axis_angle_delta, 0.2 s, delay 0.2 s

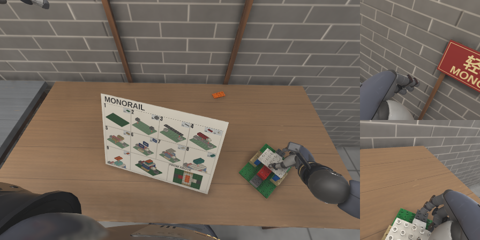R 428 -278 103, 24 33 -92, 81 -58 0, 52, tips 16 1 124, 15 92 125, 6 43 74, -10 40 66, -22 39 60. L 420 369 560, 73 -39 -56, -52 -85 -8, 96, tips 15 12 123, 21 -106 124, 4 -106 125, -13 -107 122, -28 -104 102. Base. Head 13 55. Camera 120 16 681, 55 12 -82, 22 -98 0

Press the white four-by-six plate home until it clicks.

right position: 2.4 -2.0 -0.3; rotation: -0.96 0.28 -0.07 12.7; gripper: 5.1; thumb: -0.1 0.0 0.0; index: 0.0 0.0 -0.1; middle: 0.0 0.0 0.0; ring: 0.0 0.0 -0.1; little: 0.0 0.0 0.0
left position: 0.1 0.0 0.0; rotation: -0.24 0.97 -0.05 0.1; thumb: 0.0 0.0 0.0
base: 0.0 0.0 0.0
